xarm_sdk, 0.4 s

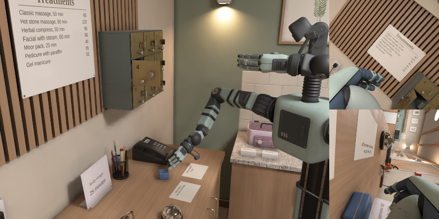R 496 -380 55, 72 -24 -65, 49 84 24, 55, tips 13 -7 104, 13 85 105, 5 37 62, -8 34 55. L 412 48 624, -9 -100 3, -100 9 4, 81, tips 13 10 103, 18 -89 104, 3 -89 105, -11 -90 102. Camera 1079 766 726, -42 -86 -28, -90 44 0
right.set_servo_cartesian([495.8, -380.3, 55.0, 159.8, 46.6, 134.4])
right.set_gripper_position(584)
right.move_thumb(12.9, -7.2, 104.3)
right.move_index(13.1, 84.9, 105.2)
right.move_middle(5.2, 36.8, 62.2)
right.move_ring(-8.3, 33.7, 55.2)
left.set_servo_cartesian([412.5, 47.5, 624.3, 53.4, -87.1, 31.7])
left.set_gripper_position(850)
left.move_thumb(12.6, 10.3, 103.3)
left.move_index(17.8, -89.0, 104.3)
left.move_middle(3.3, -89.5, 105.3)
left.move_ring(-10.6, -90.1, 102.1)

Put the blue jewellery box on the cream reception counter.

right.set_servo_cartesian([471.8, -369.8, 127.2, 159.4, 46.2, 134.2])
right.set_gripper_position(585)
right.move_thumb(12.9, -7.4, 104.5)
right.move_index(13.2, 85.7, 105.5)
right.move_middle(5.2, 36.5, 62.0)
right.move_ring(-8.3, 33.7, 55.3)
left.set_servo_cartesian([411.1, 47.4, 624.6, 52.6, -87.1, 32.5])
